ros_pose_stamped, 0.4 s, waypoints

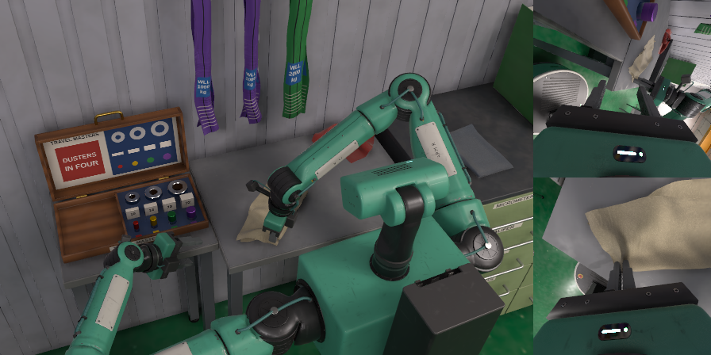R 421 83 18, 8 8 -99, 70 -71 0, 4. L 421 312 59, 23 -83 -50, 14 -48 86, 58. Base. Camera -528 554 1282, 65 -30 -70, -40 -92 3
right_pose: {position: {x: 0.4210, y: 0.0828, z: 0.0175}, orientation: {x: -0.923, y: -0.380, z: -0.053, w: 0.020}}
right_gripper: {position: 0.0038}
left_pose: {position: {x: 0.4214, y: 0.3119, z: 0.0586}, orientation: {x: 0.859, y: 0.121, z: 0.067, w: 0.493}}
left_gripper: {position: 0.0583}
base: {forward: 0.0000, left: 0.0000, turn_left: 0.000}

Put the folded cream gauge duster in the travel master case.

right_pose: {position: {x: 0.3952, y: 0.1506, z: 0.0187}, orientation: {x: -0.944, y: -0.322, z: -0.069, w: 0.022}}
right_gripper: {position: 0.0000}
left_pose: {position: {x: 0.4214, y: 0.3121, z: 0.0585}, orientation: {x: 0.859, y: 0.121, z: 0.067, w: 0.493}}
base: {forward: -0.0001, left: 0.0002, turn_left: 0.000}
